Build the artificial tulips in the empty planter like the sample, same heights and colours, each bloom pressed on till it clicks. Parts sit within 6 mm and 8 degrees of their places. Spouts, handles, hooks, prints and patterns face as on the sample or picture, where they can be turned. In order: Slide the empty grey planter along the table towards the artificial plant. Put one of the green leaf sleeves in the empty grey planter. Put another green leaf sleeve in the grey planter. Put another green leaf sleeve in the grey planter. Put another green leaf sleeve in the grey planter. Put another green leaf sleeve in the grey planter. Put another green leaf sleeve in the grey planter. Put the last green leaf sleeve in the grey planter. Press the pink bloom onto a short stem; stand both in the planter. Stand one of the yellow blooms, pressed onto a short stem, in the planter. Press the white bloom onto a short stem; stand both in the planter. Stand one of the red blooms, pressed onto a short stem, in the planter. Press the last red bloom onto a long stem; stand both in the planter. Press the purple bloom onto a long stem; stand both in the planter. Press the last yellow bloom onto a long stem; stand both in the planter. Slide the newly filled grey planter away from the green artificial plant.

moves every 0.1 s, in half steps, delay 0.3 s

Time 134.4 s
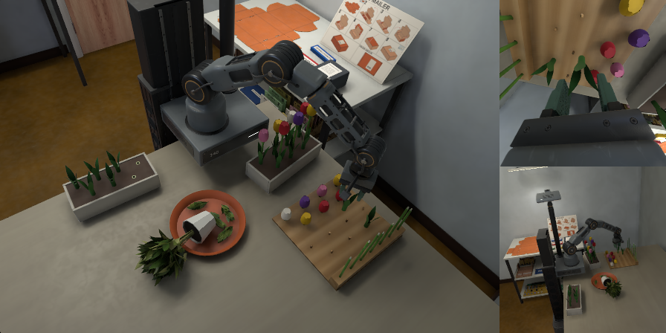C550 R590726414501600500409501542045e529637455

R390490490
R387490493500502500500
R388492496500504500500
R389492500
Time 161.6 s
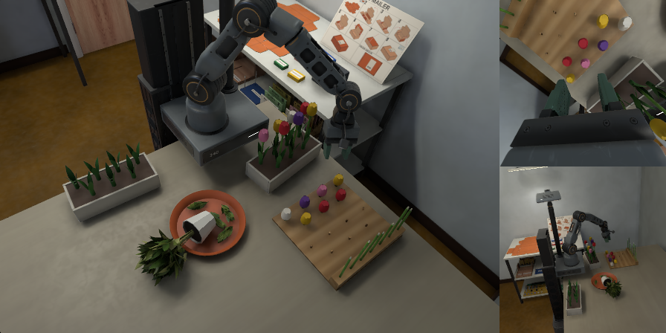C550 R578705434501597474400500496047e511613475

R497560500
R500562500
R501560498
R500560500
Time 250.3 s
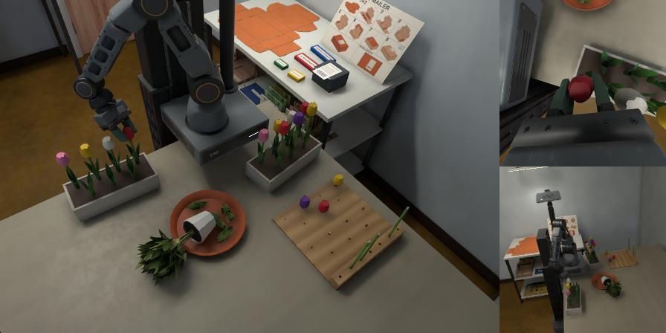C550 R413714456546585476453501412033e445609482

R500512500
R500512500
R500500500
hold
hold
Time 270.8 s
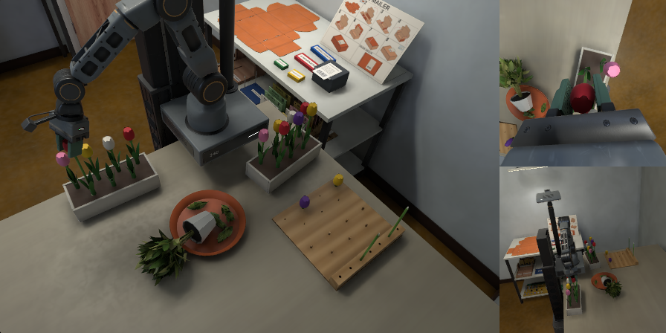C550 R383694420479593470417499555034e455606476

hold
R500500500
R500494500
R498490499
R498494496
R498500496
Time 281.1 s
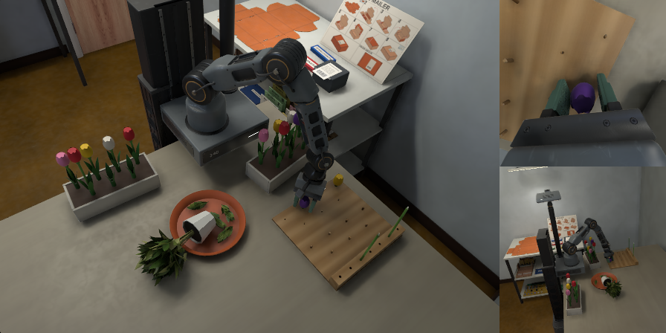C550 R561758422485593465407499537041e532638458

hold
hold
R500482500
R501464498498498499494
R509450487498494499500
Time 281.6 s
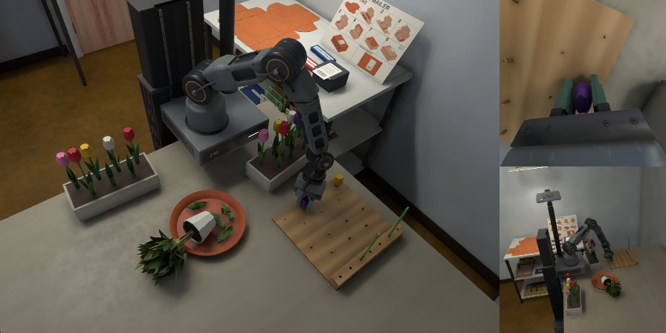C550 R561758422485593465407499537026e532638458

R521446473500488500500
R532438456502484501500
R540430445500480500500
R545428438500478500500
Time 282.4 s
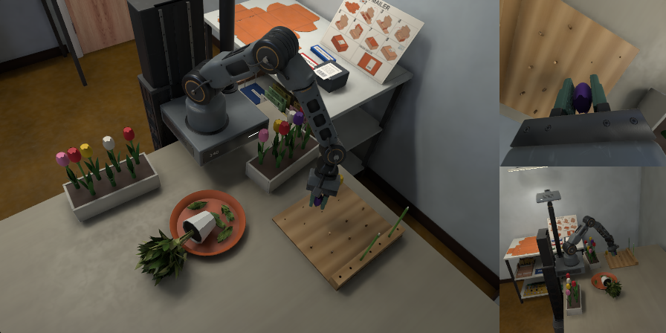C550 R570738410491593463403500523026e525630458

R549436434500476500500
R550436432500476500500
R550436432500478500500
R552438431498478499500
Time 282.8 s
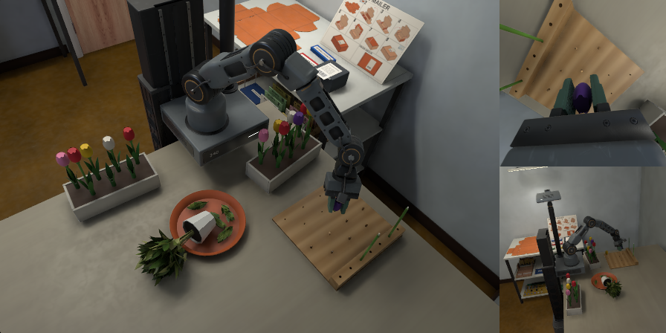C550 R578725398496593463400499509026e523631455

R552440431498478499500
R549446434500480500500
R547454440500482500500
R535474453498486499500
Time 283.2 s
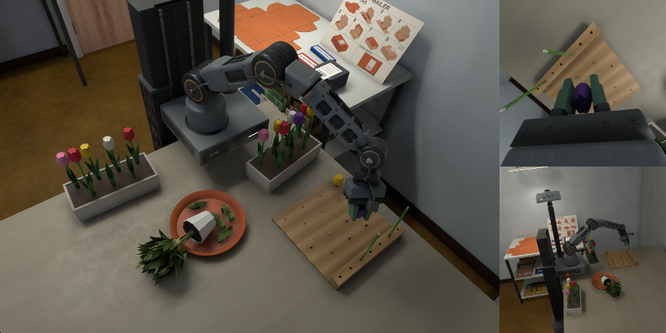C550 R590710382503593463400499491026e525637450

R522490469498490499500
R510500485498494499500
hold
hold
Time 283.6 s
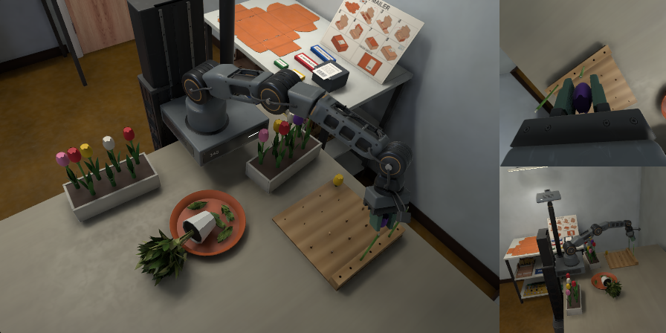C550 R598701371507593464402499479026e530653442

hold
hold
hold
hold
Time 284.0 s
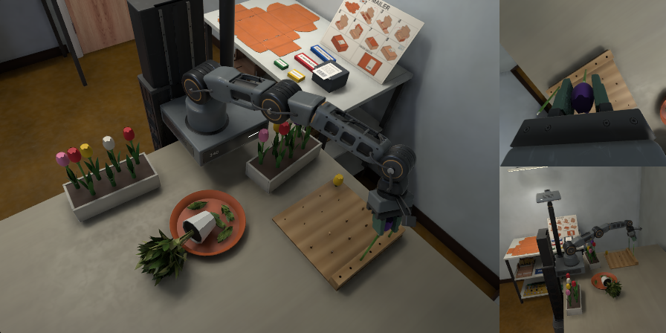C550 R600701368509593464403499475031e531658441

R500512500
R503522500
R503524500
R500516500
R498510499
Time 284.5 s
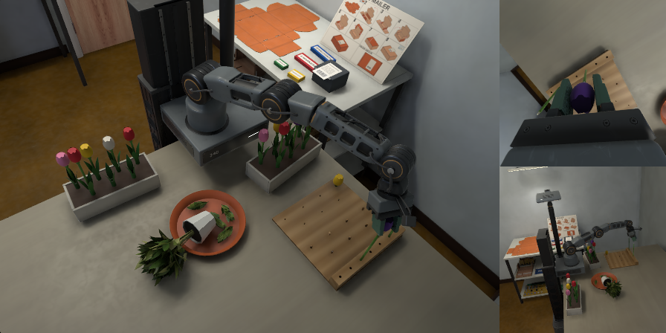C550 R600702368509593463403500476033e531658441

R500506497
R500510497
R500510500
R499512502
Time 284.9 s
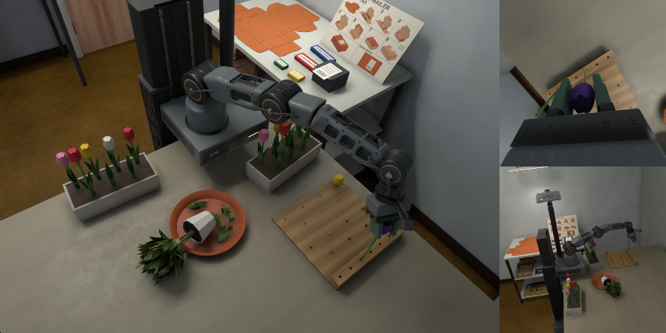C550 R600706368509593463403499476034e532659441

R502510501
R502508501
hold
hold
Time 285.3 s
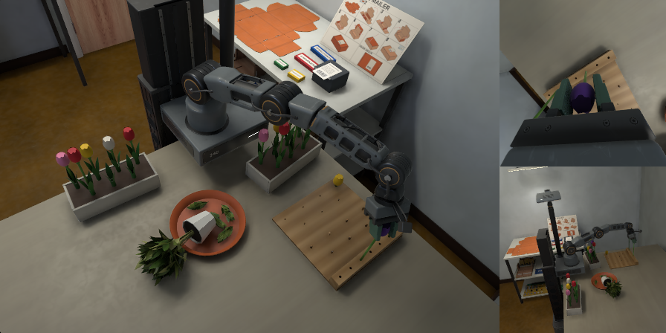C550 R601707368509593464403499476034e532659441

R498514499
R498520499
R498528499
R498536499
R500536497
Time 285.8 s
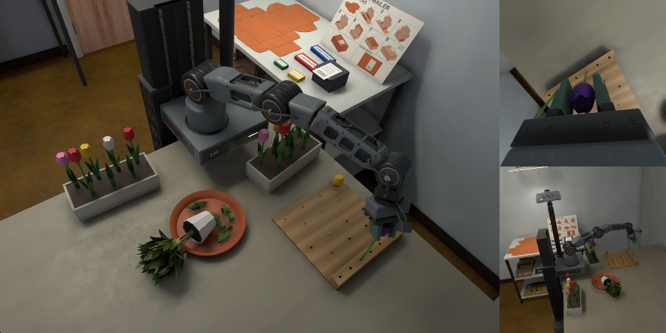C550 R601708368509593463403500476034e532659441

hold
R501536498
hold
R500534500503500503504
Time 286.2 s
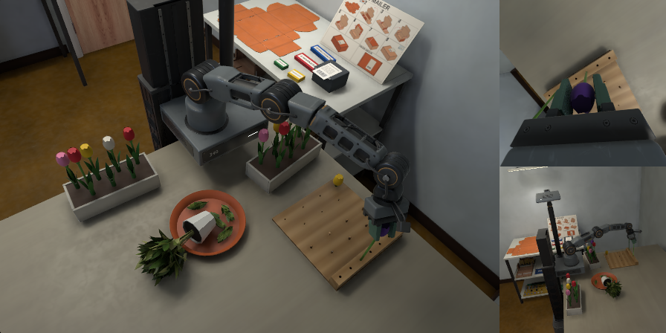C550 R600708368510592463403500475034e532658441

R500526500
R500516500
R501508498
R501498498
R500480500
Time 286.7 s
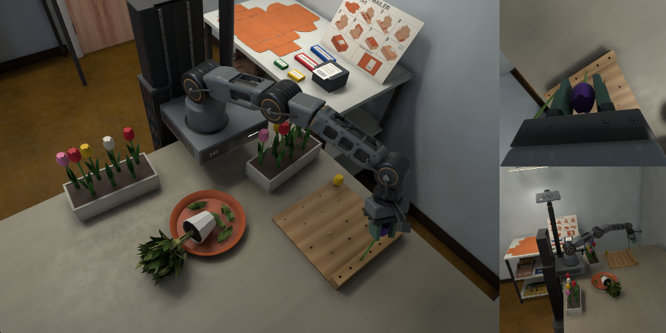C550 R601708368510592463403500475034e532659441

R498462499
R498446499
R497444500
R482450506
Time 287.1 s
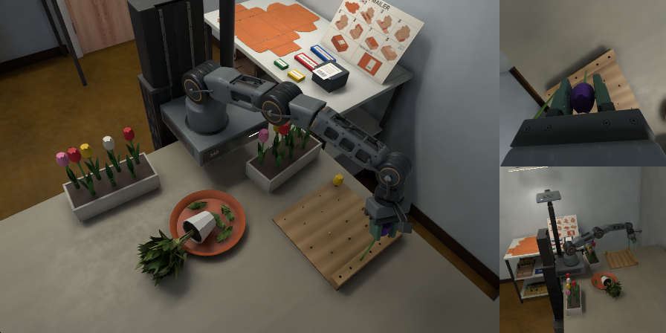C550 R601707368509593464403500475034e532659441

R463460513499502502500
R441468520
R425478525500502500500
R411480529501504498500
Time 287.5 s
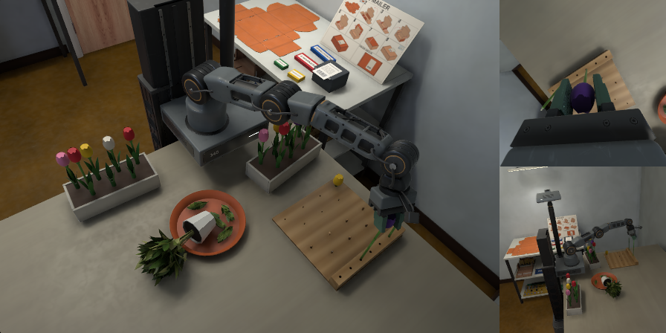C550 R600696368509593464403499475034e531656441

R402482532
R393484532502504501500
R390484532
R390484532502504501500
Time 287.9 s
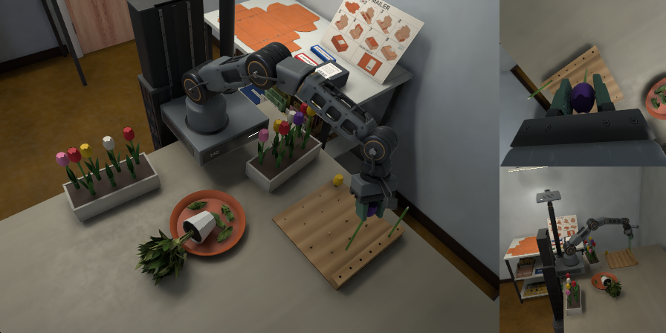C550 R585690373509592463403500477034e519632448

R390486532502504501500
R392486534502504501500
R393486532500504503500
R392486531500504503500
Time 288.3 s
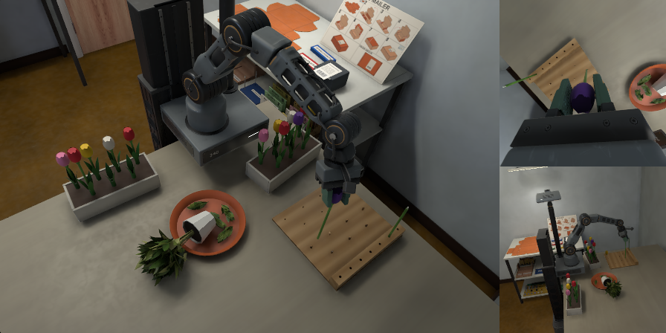C550 R563687380508592463402500479034e503616458

R392486531502504501500
R392484531
R392486531502504501500
R392486531
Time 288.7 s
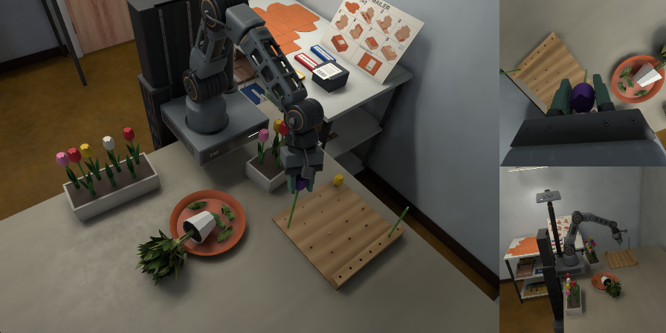C550 R540683387507592462402500482034e489607469

R392486531502504501500
R392486531502504501500
R393486529502504501500
R390484530
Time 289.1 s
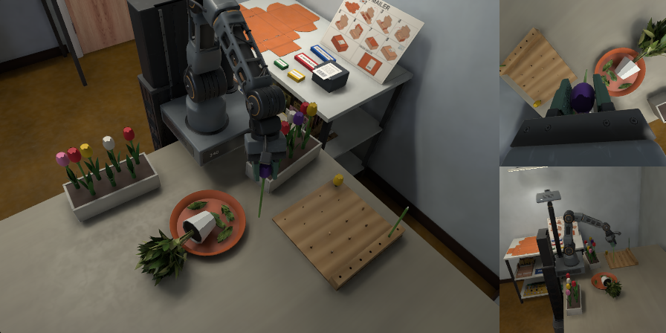C550 R517680393506592462401500484034e478603482

R390484530502504501500
R392486531
R393486529502504501500
R391486528
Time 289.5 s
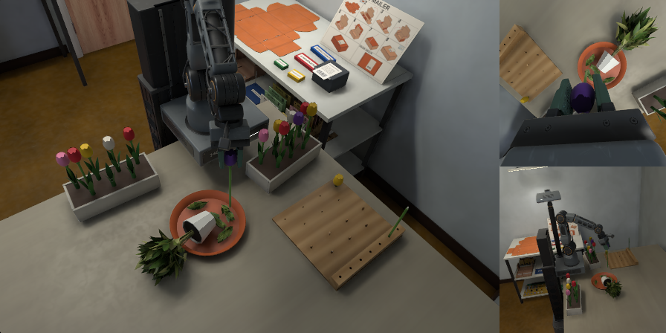C550 R495677400505592462401500486034e472603496

R390484530502504501500
R392486531
R390484530499504502500
R391484528
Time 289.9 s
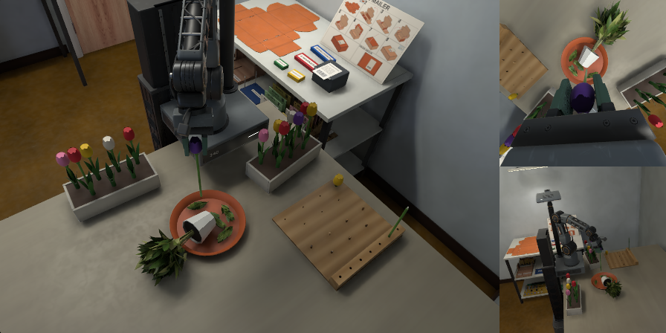C550 R472674407504593462401500489034e475605507

R390484530502504501500
R390486530
R389486528502504501500
R389484528
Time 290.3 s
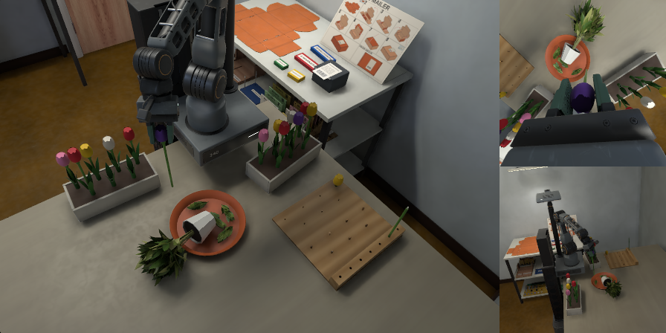C550 R450671413503592462400500491034e482605507

R389484528500502500500
R390486530500502500500
R394488528500504500500
R407488525
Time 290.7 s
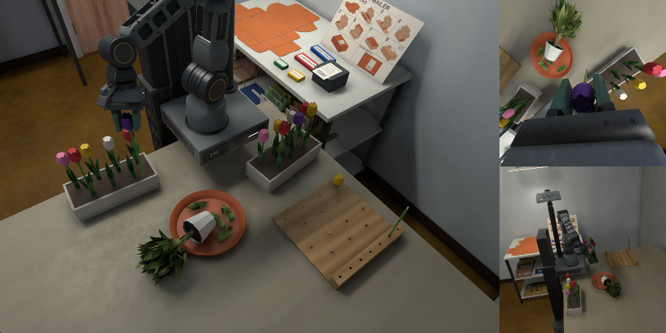C550 R430668419502593462400499494034e483604499

R429490518502502501500
R454494511
hold
R494500500
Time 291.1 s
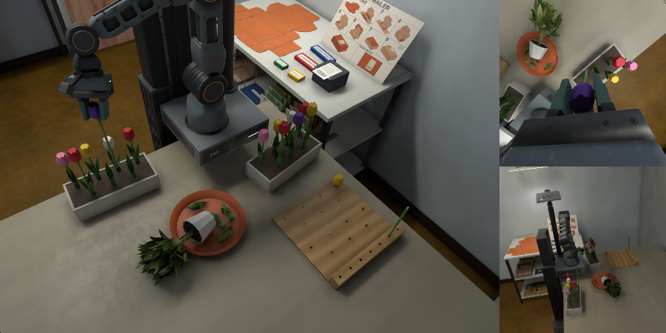C550 R406665426501592462400500496034e476603490

hold
hold
hold
hold
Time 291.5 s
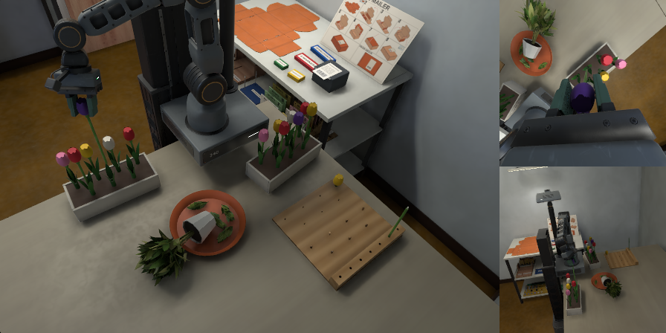C550 R400664428500593463400499496034e472603488

hold
R499516502
R497536503
R495552503
R495560503
R495562503
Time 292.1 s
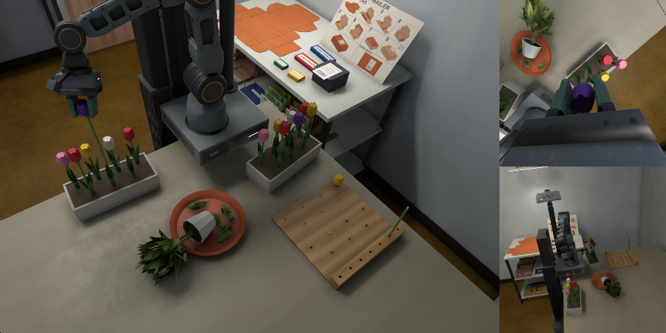C550 R400667428501593463400499496034e472603488

R496560505
R496550505
R497538503
R499526502
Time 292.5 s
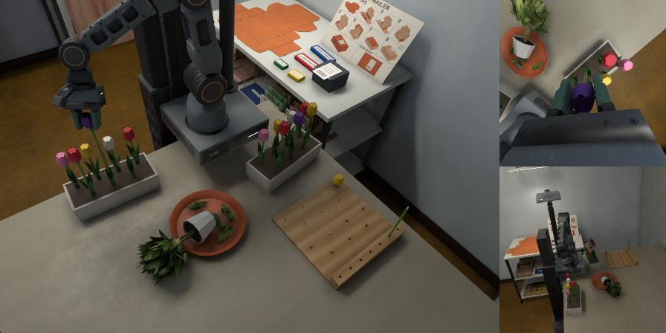C550 R399678428501593462400499496034e468603486

R500518500
R500510500
R500504500
hold
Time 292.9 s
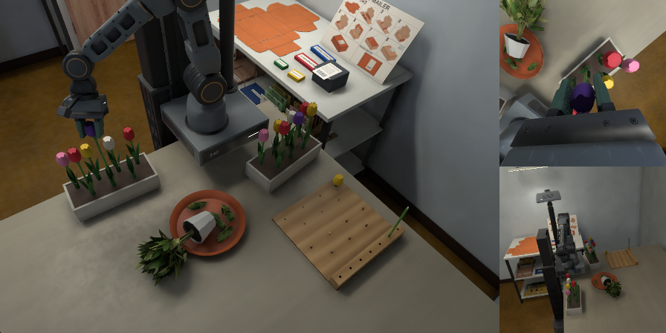C550 R399687429501593462400499496034e465603484

hold
R502512501
R503524500
R501526498
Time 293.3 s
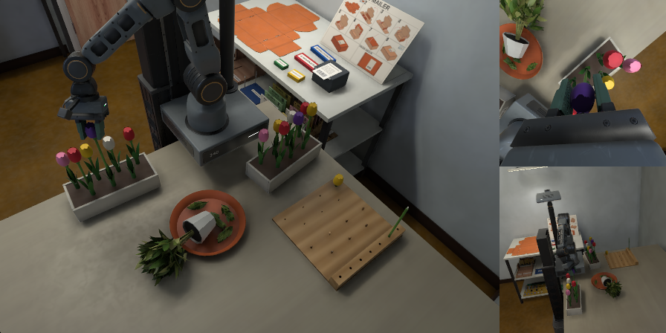C550 R399688429501593462400499496034e465604484

R501522498
R500518500
R502516501
hold
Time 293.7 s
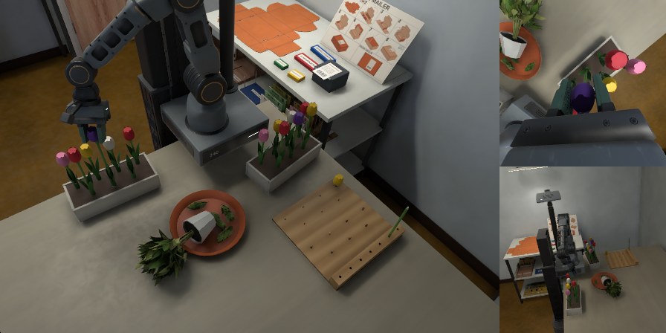C550 R399691429501593463400499496034e463604483

R500504500
R500500500501500498500
hold
hold
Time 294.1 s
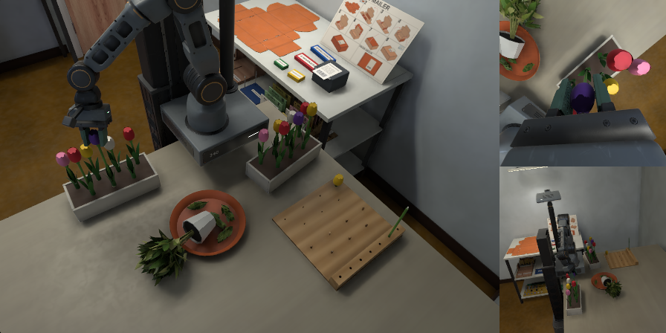C550 R399695429501593462400499496034e462604482

R500516500
R500530500
R500538500
R500534500
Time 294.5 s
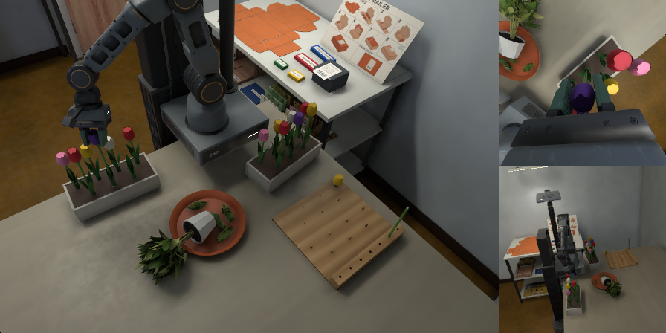C550 R399695429501593462400499496034e462604482

R500528500
R500518500500502500513
R500508500
R500502500500500500500
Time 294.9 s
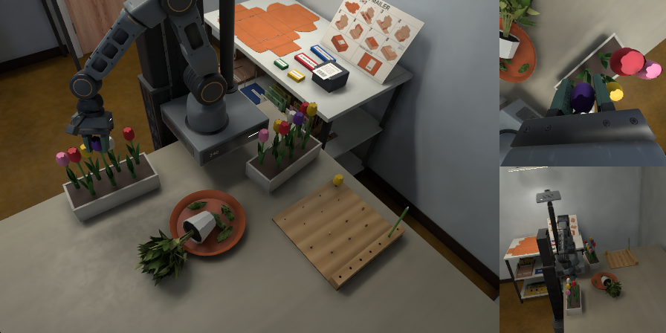C550 R399701429501593463400499496034e458605480

hold
hold
hold
hold
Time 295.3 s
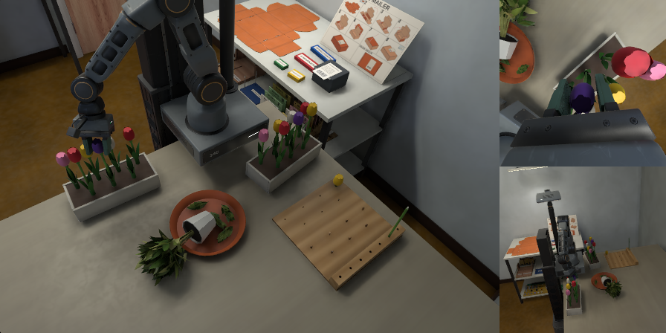C550 R399704429501593462400499496045e457605480

hold
R500480500
R500458500
R502440501
R503434500
R514442493498494499500
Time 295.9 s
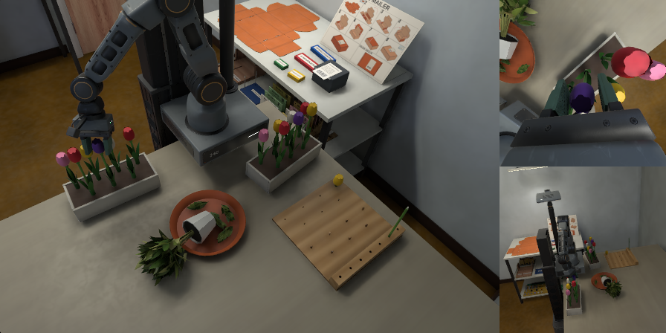C550 R399703429501593463400500497047e457605480

R530456486498488499500
R561476476498482499500
R588490465497476500500
R606502462497472500500
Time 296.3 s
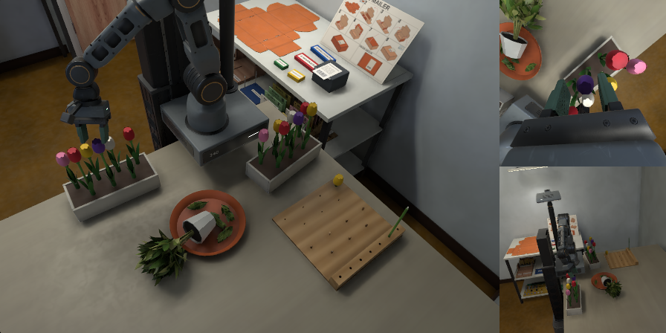C550 R400690429501593462400500495047e464604484

R611508463497472497500
R612514467497472497500
R613518470496470499500
R616522473496470499500
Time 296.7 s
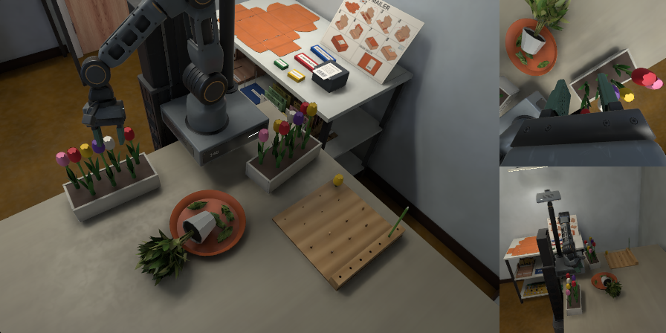C550 R416687422507592462402499479047e472603488

R613522476497470497500
R615524480497470497500
R616526481497470497500
R617528484497470497500
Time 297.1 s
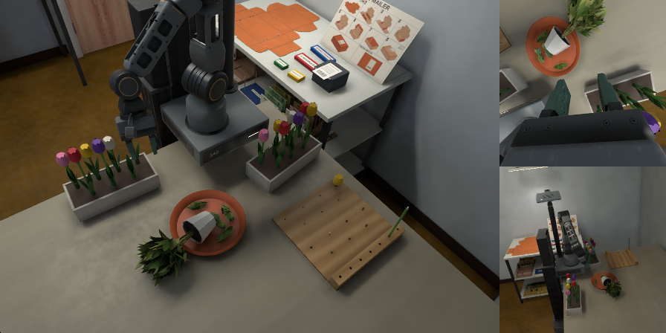C550 R440691415516591462409499459047e477603493

R614528487498470496500
R613530491498470496500
R613530494495472496500
R615532496495472496500
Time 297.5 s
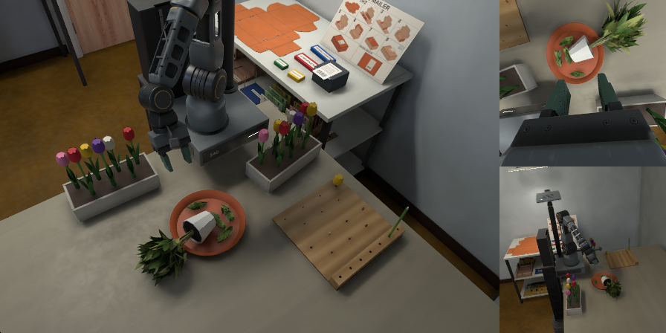C550 R464696411525590465419499441047e476603494

R613532500497470497500
R614532503498470496500
R615532507498470496500
R614534508498470496500
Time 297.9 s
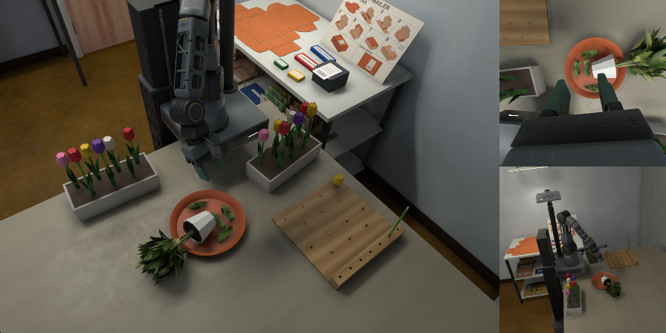C550 R488702410534589469433499425047e474603490

R613536513498470496500
R612536517498472496500
R611536521498472496500
R610536523498470496500
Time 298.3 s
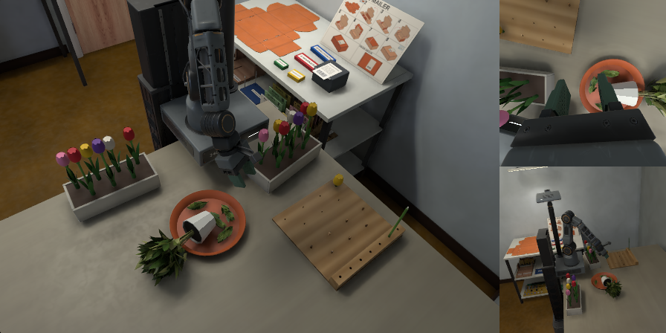C550 R512709411541588477451500413047e477604479

R610538526498470496500
R609538530498470496500
R606538536500470497500
R604538539501470496500
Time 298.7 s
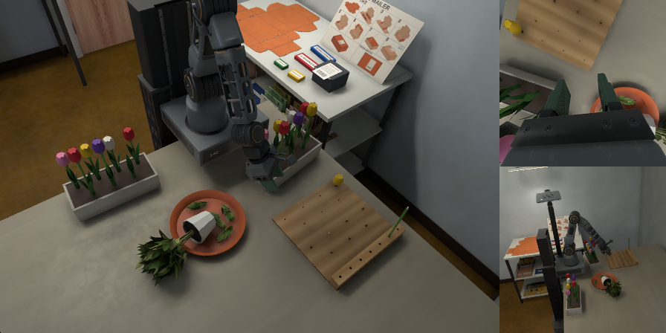C550 R535716415547587485470500405047e486607468

R603538543501470496500
R601538548501472496500
R599538554498472496500
R596540557498470496500
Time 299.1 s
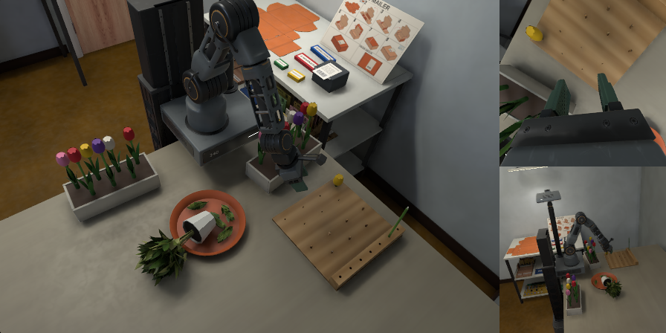C550 R557724422551586496491500400047e499612461

R593540561501470496500
R587538564501472496500
R579536565501474496500
R561528555500478497500
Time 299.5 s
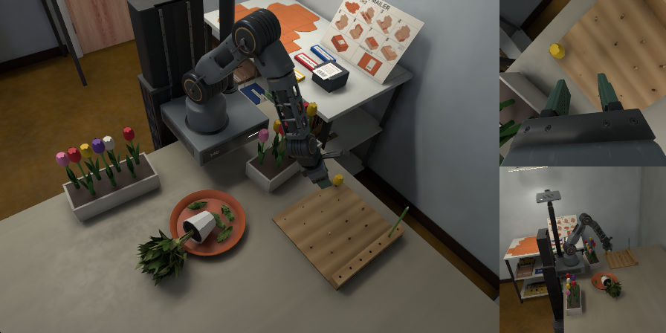C550 R578732433553585506512500401047e513620459

R541522541501484498500
R520512523501492498500
hold
R500500500
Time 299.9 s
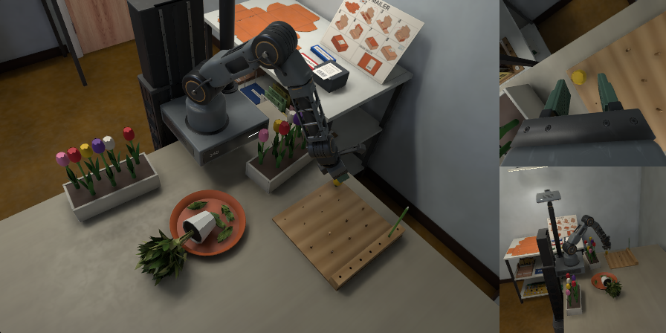C550 R594739446553583517531500405047e525629461

hold
hold
hold
hold
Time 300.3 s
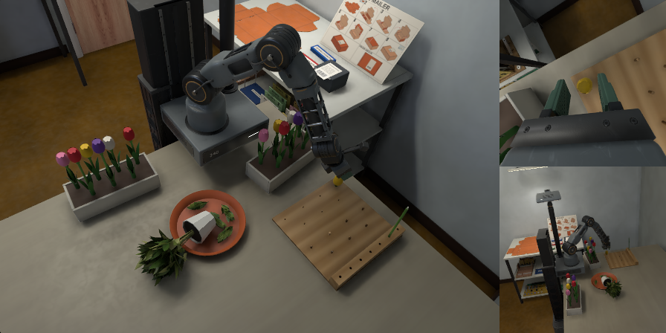C550 R597741449553583519534500406047e527630462

R502518501
R505540504
R505556504
R502562501
R498556499
R498544499
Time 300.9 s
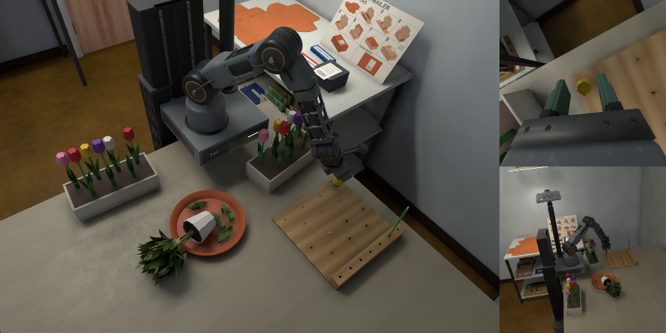C550 R597743449553583519534500406047e529633461

R500524500
hold
hold
R500500500500500500474
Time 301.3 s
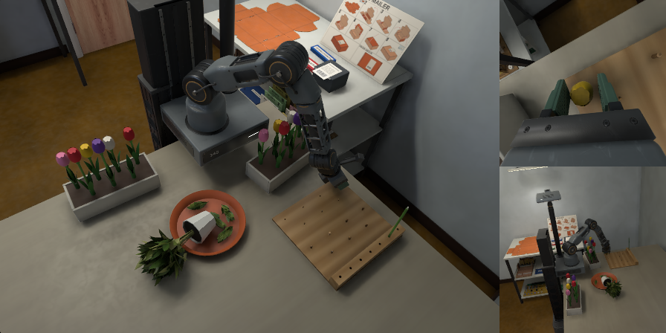C550 R598756450553583519534500406047e534641459

hold
hold
hold
hold
hold
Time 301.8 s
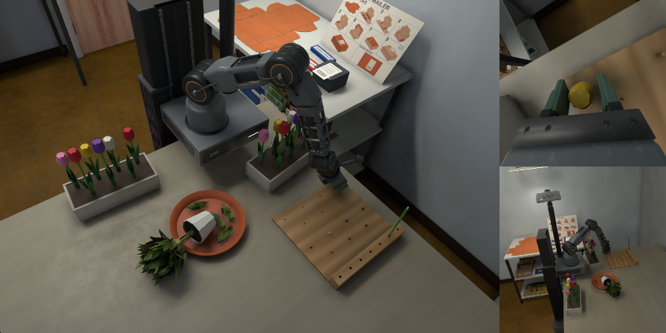C550 R598757450553583519534500406046e535642459

hold
hold
hold
R500484500500500500494
